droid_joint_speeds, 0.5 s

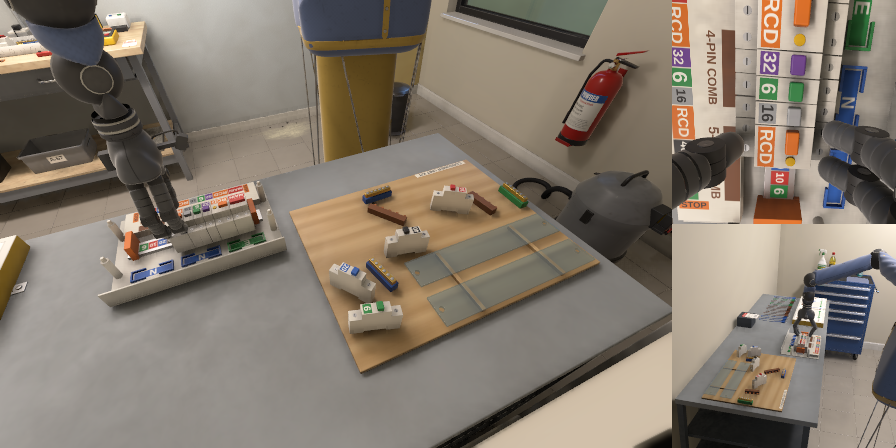R joints 106 56 -123 101 -69 5 114, 741 -454 937, 1 1 -100, 94 34 1, 59, tips 0 -43 176, 15 39 178, -15 39 178. Torso joints 764. Base. Camera 1186 -134 1337, -70 1 -71, 5 100 -3

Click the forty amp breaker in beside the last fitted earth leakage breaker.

[0.12, -0.12, 0.03, 0.07, -0.08, 0.10, -0.09, 0.61, 0.000, 0.005, 0.001, 0.000, 0.000, 0.000, 0.000, 0.000, 0.000, 0.000, 0.000, 0.000, 0.000]
